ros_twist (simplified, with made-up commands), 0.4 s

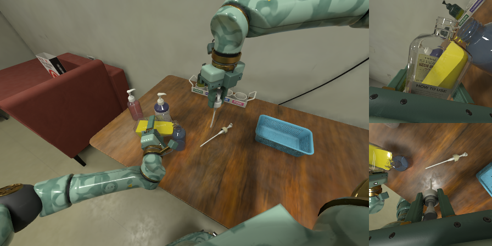R 453 -240 280, -1 0 -100, 15 -99 0, 29. L 555 -45 133, 96 -29 -3, -11 -28 -95, 72. Base. Head -20 48. Camera 168 -27 556, 63 -23 -74, -34 -94 0

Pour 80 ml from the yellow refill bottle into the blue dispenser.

right_twist: {linear: {x: 0.000, y: 0.000, z: 0.000}, angular: {x: 0.00, y: 0.00, z: 0.00}}
right_gripper: {position: 0.023}
left_twist: {linear: {x: -0.002, y: -0.002, z: 0.009}, angular: {x: 0.14, y: -0.07, z: 0.00}}
left_gripper: {position: 0.066}
cmd_vel: {linear: {x: 0.000, y: 0.000}, angular: {z: 0.000}}
head: {pan: 0.00, tilt: 0.00}
